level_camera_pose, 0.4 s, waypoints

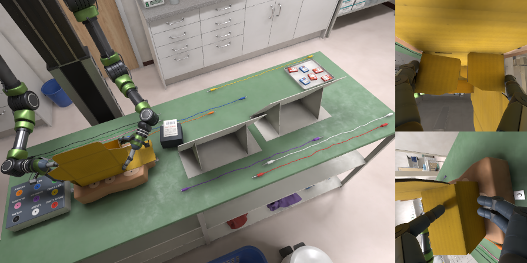R -693 918 465, 85 52 -8, -53 84 -9, 56, tips 0 -37 135, 12 36 136, -12 36 136. L -472 949 576, -80 50 -33, 34 -7 -94, 126, tips 0 87 137, 12 -80 143, -12 -84 141. Base. Camera 1078, -8 81 59, 100 9 0
R327729366585552492447584491056t500500500i500500500m500500500 L382737394420550467534493406126t500500500i500500500m500500500 B500500500

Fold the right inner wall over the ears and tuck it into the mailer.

R335728369585552492447585491056m500499500 Lt500497502i500501500m500504502
